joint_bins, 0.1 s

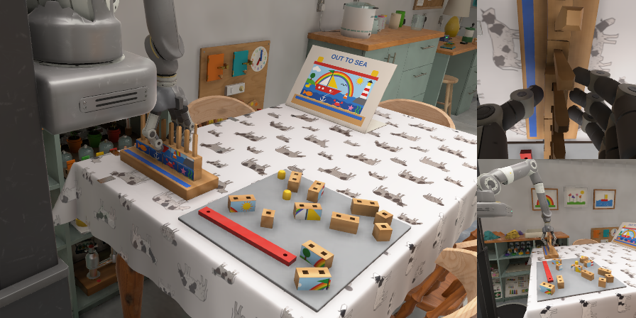R joints -39 53 -5 114 10 13 20, 454 262 105, 5 0 -100, 100 -1 5, 35, tips 0 -30 175, 30 28 178, 0 28 178, -30 28 178. Torso joints 936. Base. Camera -275 -646 612, 68 59 -43, 68 -73 8

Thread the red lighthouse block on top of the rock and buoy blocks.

126 117 125 132 125 136 127 70 128 128 128 128 128 128 128 128 128 128 128 128 128 128 128 128
